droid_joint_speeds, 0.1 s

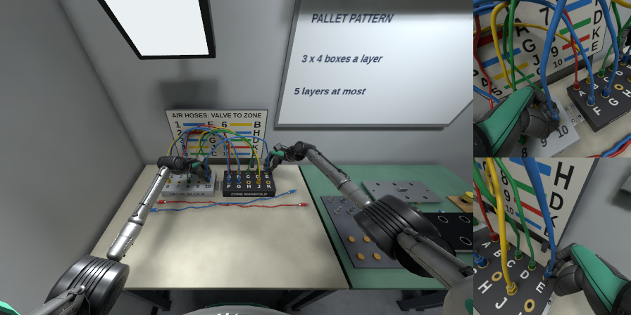R joints 50 21 -41 47 65 -50 -2, 636 -153 73, -12 35 -93, 98 22 -4, 7, tips 16 34 125, 25 57 126, 7 56 125, -10 43 56, -22 42 51. L joints 25 13 -14 80 31 -61 12, 575 136 77, -3 -34 -94, -100 8 1, 7, tips 13 -35 124, 24 -57 126, 6 -56 125, -10 -42 56, -22 -42 51. Torso joints 399. Base. Head 0 40. Camera 88 0 617, 76 0 -65, 0 -100 0

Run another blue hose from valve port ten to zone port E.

[-0.04, 0.00, 0.00, 0.01, 0.00, 0.03, -0.02, 1.00, 0.000, 0.000, 0.000, 0.000, 0.000, 0.000, 0.000, 0.000, 0.000, 0.000, 0.000, 0.000, 0.000, 0.000, 0.000, -0.01, -0.01, -0.01, -0.05, 0.00, 0.05, -0.02, 1.00, 0.000, 0.000, 0.000, 0.000, 0.000, 0.000, 0.000, 0.011, -0.001, 0.000, 0.000, 0.000, 0.000, 0.000, 0.000, -0.001, 0.000, 0.000, 0.00, 0.00, 0.00]
